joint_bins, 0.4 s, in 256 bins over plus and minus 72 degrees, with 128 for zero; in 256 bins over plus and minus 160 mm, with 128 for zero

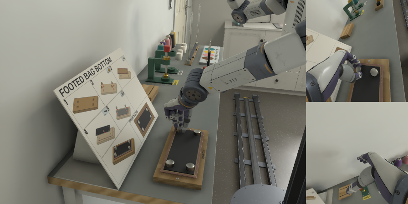R joints 39 63 4 116 -113 84 -91, 544 -362 459, 49 66 -57, 75 -65 -11, 96, tips 15 -12 123, 21 106 124, 4 106 125, -13 107 122, -28 104 102. L joints 88 56 -121 94 120 -27 -52, 524 241 44, 0 0 -100, -43 91 0, 14, tips 15 -31 124, 24 -60 126, 7 -61 125, -10 -43 56, -22 -42 51. Torso joints 781. Base. Camera 576 1036 515, 5 -90 -43, -100 -6 2

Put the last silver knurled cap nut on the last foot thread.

128 128 128 128 128 128 128 255 128 128 128 128 128 128 128 128 128 128 128 128 128 128 128 117 122 146 112 141 97 85 1 128 128 128 128 128 128 128 128 128 128 128 128 128 128 128 128 128 128 128
